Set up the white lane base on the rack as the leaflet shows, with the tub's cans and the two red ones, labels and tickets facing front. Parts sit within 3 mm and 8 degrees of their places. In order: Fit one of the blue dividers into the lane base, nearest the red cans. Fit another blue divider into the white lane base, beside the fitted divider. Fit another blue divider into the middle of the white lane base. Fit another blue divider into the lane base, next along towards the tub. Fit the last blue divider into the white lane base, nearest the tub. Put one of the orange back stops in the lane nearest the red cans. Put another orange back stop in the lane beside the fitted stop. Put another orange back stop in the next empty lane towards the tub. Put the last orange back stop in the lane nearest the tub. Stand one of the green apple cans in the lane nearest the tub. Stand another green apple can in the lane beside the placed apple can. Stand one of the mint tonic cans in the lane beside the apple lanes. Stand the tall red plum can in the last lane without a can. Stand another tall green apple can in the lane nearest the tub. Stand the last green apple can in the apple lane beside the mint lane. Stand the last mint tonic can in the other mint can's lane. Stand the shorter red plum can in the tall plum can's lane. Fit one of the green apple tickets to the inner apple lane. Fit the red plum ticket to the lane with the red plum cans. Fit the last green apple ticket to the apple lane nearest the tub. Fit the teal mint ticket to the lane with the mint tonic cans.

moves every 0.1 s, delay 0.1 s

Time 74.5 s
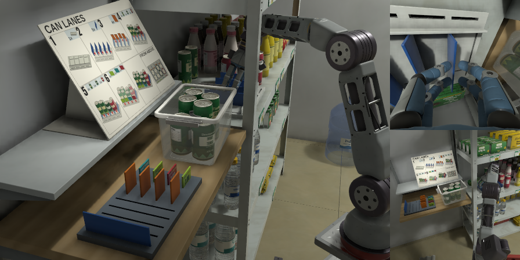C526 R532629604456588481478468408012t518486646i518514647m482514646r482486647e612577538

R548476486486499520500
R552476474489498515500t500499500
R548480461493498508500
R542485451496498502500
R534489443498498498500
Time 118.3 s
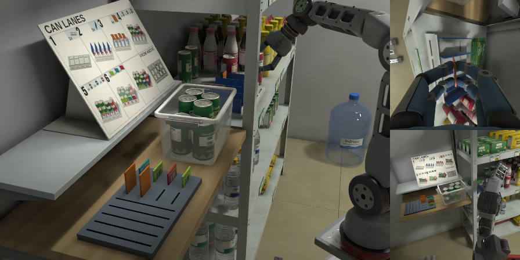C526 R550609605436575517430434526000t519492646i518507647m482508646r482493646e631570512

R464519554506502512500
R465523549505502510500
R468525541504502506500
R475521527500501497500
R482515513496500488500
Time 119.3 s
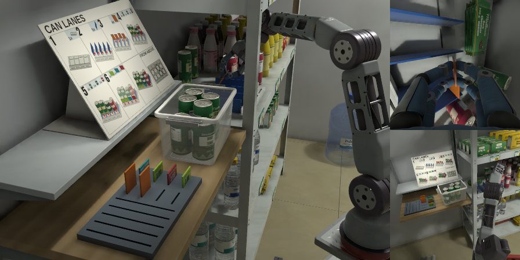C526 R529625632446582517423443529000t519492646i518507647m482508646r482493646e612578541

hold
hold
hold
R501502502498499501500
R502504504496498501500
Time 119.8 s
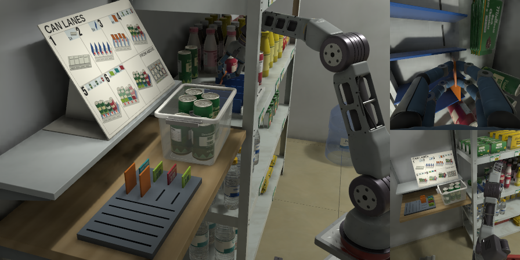C526 R528627634453587514419451531000t519492646i518507647m482508646r482493646e608581546

R502505504
R501504501
R500504500
R500505500
R500506500
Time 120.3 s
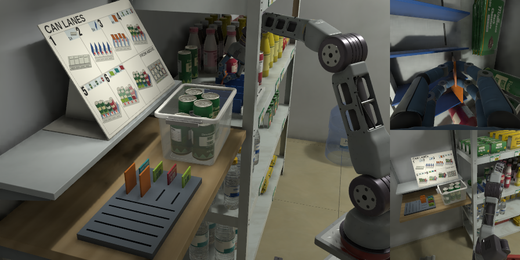C526 R528629635452587511418451531000t519492646i518507647m482508646r482493646e608582548

R500505499
R498503498
R497501497
R496501496
R495502496499501501500
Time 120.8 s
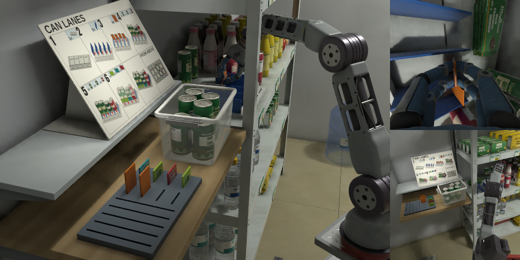C526 R528630634452587511418451531000t518492646i518507647m482508646r482493646e608582548

R492502498499501499500
R490501500498501497500
R488502501i499486493m499488496r499513494
R490503502497500500500
R493505503496500504500
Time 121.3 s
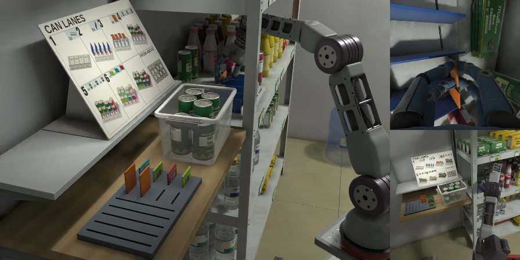C526 R524629634454588511418454533000t518493646i518508647m482510646r482494645e605583549

R496506504495501506500i499484493m499486494r499511495
R498506505495501507500
R498508506495501507500i499483492m499485493r499509496
R497510506497501506500
R496512505500502505500t501509496i499482492m499483493r499509497
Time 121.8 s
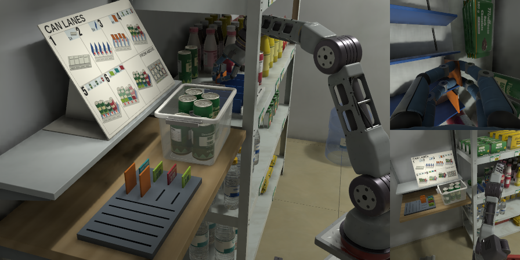C526 R522631636445583505424447538000t519496644i518511648m482512647r482495644e605585552

Rt500506497i499481491m499484493r499511496
Rt499505499m500481492
R499509502
hold
hold
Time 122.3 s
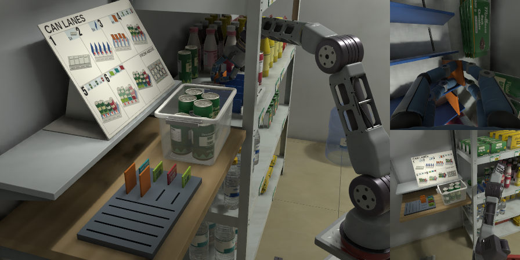C526 R522631636443582507426445538000t519498644i518512649m482513648r482495644e606584551

R500504503
R501500502
R505499501501499498500
R509497499503498496500
R511496498504498494500t500505497i500481491m500483492r500513494
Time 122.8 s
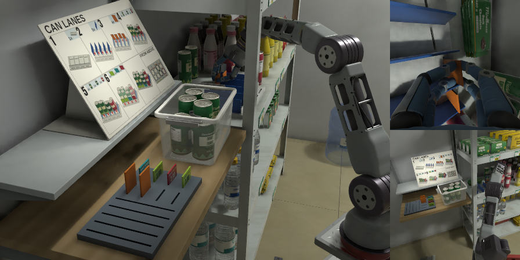C526 R523630636445583507424446537000t519496645i518511648m482511648r482494645e606584551

R511495497504498494500m500485493
R510494497504499495500i500483492m500487494
R508492498503499496500t500508496i500484493
R505494499
hold
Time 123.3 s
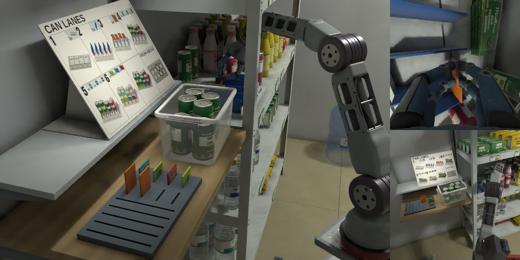C526 R528627635452587510419451532000t519495645i518509647m482509647r482494646e607583549

hold
hold
R497502502499497502500
R493504503497495503500i500485494m500488495r500514492
hold
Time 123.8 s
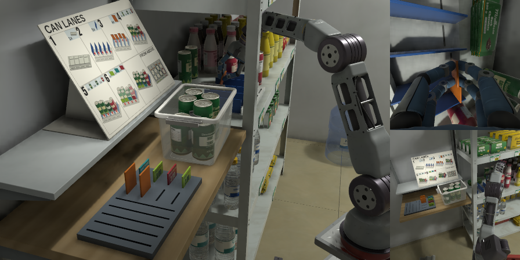C526 R527628635450586507419450530000t519495645i518510647m482509647r482494645e607584551

R497502501499498501500
hold
hold
hold
R503499498498501500500
R505499497497501500500t499509495i500486494m500489495r500514492
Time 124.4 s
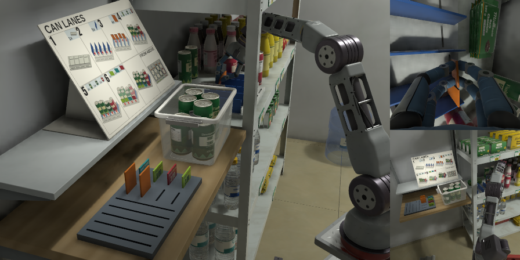C526 R526628635449586505418450529000t519495645i518509648m482510647r482495645e606584552

R504500498497501500500
R501503499
R500505500
R500505500
R500505500
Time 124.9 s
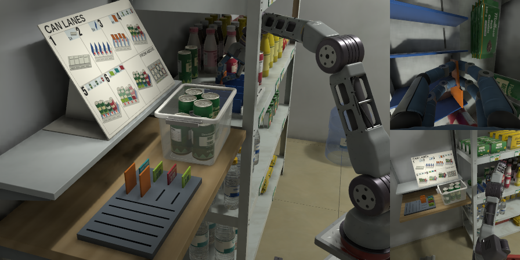C526 R528629634449586503419451532000t518495645i518510648m482510647r482495645e607584552

R499505499
R498504498
R496504497
R495504496500501500500
R494504496500501501500
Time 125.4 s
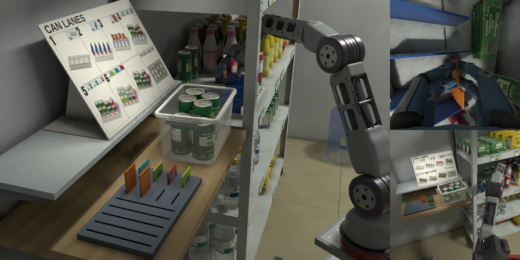C526 R527630634449586503419450532000t518495644i518510648m482511647r482496644e607584551

R493505497
R492505499499501500500
R492505500498502500500t500509496m500486495r500510496
R492506501497502501500
R494507502496501503500
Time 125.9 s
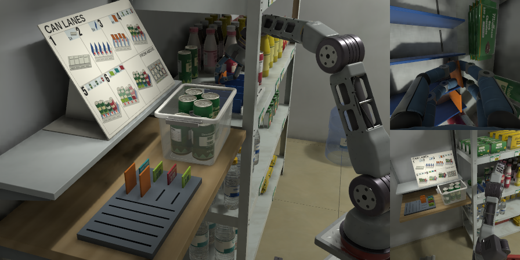C526 R525630633448585504421449534000t518496644i518511648m482513648r482498642e606584551

R495508503495501504500i500484493m500483493
R497509504494501504500
R497510504494501504500i500482492r500508497
R496512503496501504500
R495513502498502503500
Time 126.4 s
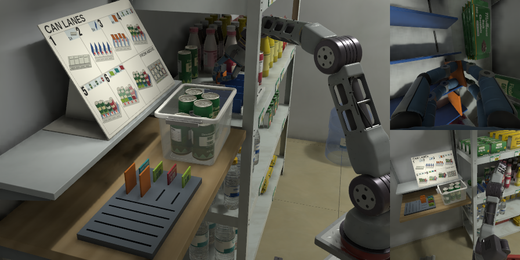C526 R523631636442581499425447539000t518499643i518513649m482515648r482499642e606586554

Rt501504498m500480492r500507498
Rt500501500i500477490m500478490r500506499
hold
hold
R497506499
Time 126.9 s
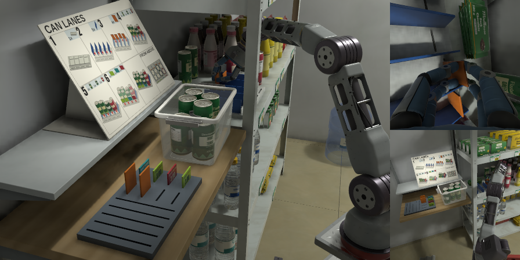C526 R523631636440580500427445541000t518500642i518514649m482516648r482499641e606586554

R497502499
R500499498502499498500
R505498497504497496500i500480491m500481492r500508497
R508496497505496494500t500504499i500482492m500484493r500510496
R510494497505497494500t500507497i500484492m500486494r500510495
